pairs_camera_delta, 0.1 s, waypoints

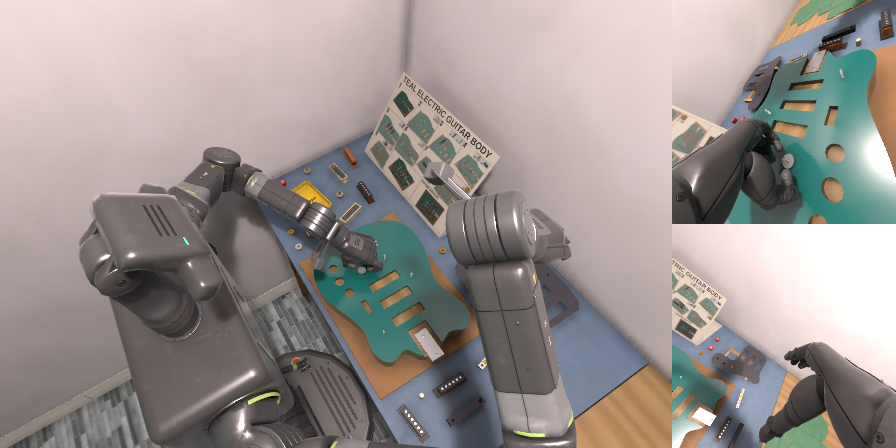R 252 50 598, 9 54 84, 86 -47 21, 96, tips 15 -12 123, 21 106 124, 4 106 125, -13 107 122, -28 104 102. L 71 123 1116, 8 54 84, -98 -13 18, 16, tips 17 -25 106, 17 -69 108, 6 -44 74, -10 -40 66, -22 -39 59. Base. Camera 1890, -9 -54 -84

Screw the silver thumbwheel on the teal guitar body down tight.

R: position x=+1 y=+1 z=+0 rotation rx=-0.1 ry=+0.0 rz=+0.0 | L: position x=+1 y=+4 z=+5 rotation rx=-1.9 ry=-14.2 rz=-22.3 grip=-1 thumb thumb_x=+0 thumb_y=+1 thumb_z=+0 index index_x=+0 index_y=+0 index_z=+0 middle middle_x=+0 middle_y=+1 middle_z=+0 ring ring_x=+0 ring_y=+0 ring_z=+0 little little_x=+1 little_y=+0 little_z=-1 | base forward=+0 left=+0 turn_left=+0.0
